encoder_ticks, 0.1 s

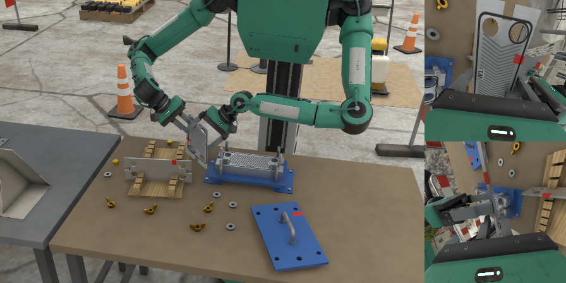R joints 16 52 -30 108 97 -83 11, 434 -240 1094, -24 66 -71, 24 -67 -70, 22. L joints 52 12 -89 102 34 -49 115, 454 -194 1071, 24 -66 -71, 24 -67 71, 99. Torso joints 910. Base. Camera 1679 280 1879, -80 -28 -53, -34 94 1
2235,2644,1710,3279,3151,1099,2176,22,2635,2188,1039,3214,2433,1489,3362,99,910,0,0,2048

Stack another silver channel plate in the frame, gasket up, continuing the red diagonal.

2255,2664,1722,3268,3174,1065,2139,22,2651,2193,1026,3218,2448,1496,3351,89,909,0,0,2048
